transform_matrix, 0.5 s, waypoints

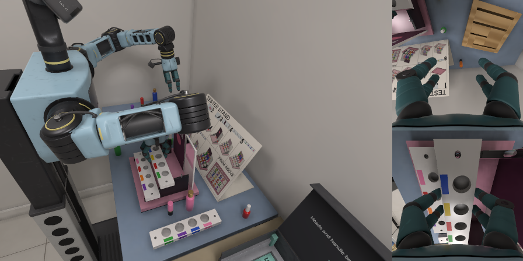R 309 -15 108, 3 -1 -100, 100 0 3, 49, tips 19 -32 130, 19 34 131, -19 33 131, -19 -32 131. L 455 221 311, 15 -2 -99, 10 99 0, 74, tips 18 45 131, 19 -45 131, -19 -45 131, -19 46 131. Base. Camera 169 -678 767, 34 71 -61, 92 -38 7
right matrix: -0.003 1.000 0.026 0.309 1.000 0.003 -0.011 -0.015 -0.011 0.026 -1.000 0.108; gripper: 0.049; thumb: 0.019 -0.032 0.130; index: 0.019 0.034 0.131; middle: -0.019 0.033 0.131; ring: -0.019 -0.032 0.131
left matrix: -0.983 0.102 0.150 0.455 0.101 0.995 -0.019 0.221 -0.151 -0.004 -0.989 0.311; gripper: 0.074; thumb: 0.018 0.045 0.131; index: 0.019 -0.045 0.131; middle: -0.019 -0.045 0.131; ring: -0.019 0.046 0.131
base: 0.000 0.000 0.000

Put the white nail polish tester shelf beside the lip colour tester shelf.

right matrix: -0.002 1.000 0.028 0.309 1.000 0.003 -0.014 -0.015 -0.014 0.028 -1.000 0.094; gripper: 0.035; thumb: 0.019 -0.010 0.125; index: 0.019 -0.001 0.119; middle: -0.019 -0.001 0.119; ring: -0.019 0.001 0.119
left matrix: -0.983 0.102 0.150 0.455 0.101 0.995 -0.019 0.222 -0.151 -0.004 -0.989 0.311
